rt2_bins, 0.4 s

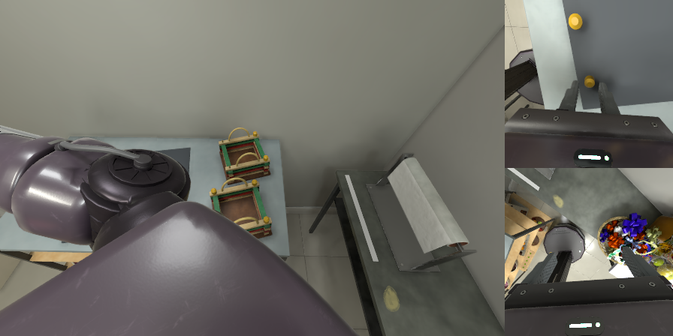R 380 -343 415, 0 0 -100, 0 -100 0, 110. L 42 482 46, 0 0 -100, 69 72 0, 32. Base. Head 50 52. Camera 99 57 697, 40 47 -79, 77 -64 0

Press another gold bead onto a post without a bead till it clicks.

0 129 129 128 128 128 128 0 128 129 111 128 128 128 180 128 128 128 128 128
